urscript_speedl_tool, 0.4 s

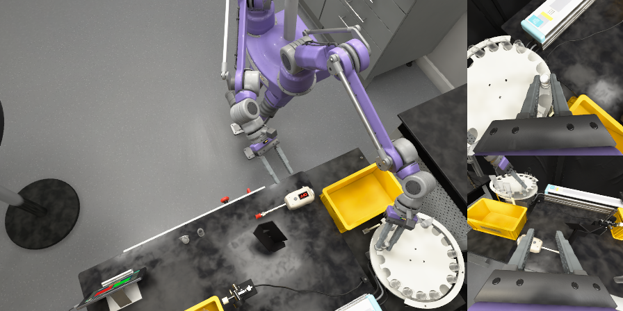R 172 997 367, 53 50 -69, -79 0 -61, 46. L 495 1070 158, -18 79 -59, -96 0 28, 20. Camera 1208, 1 92 40, 100 -1 0

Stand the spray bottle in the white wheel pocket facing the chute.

speedl(in_tool([0.000, 0.000, 0.000, 0.00, 0.00, 0.00]), a=5) # right
rq_move(108) # right
speedl(in_tool([-0.006, 0.000, 0.008, 0.01, 0.00, -0.01]), a=5) # left
rq_move(212) # left
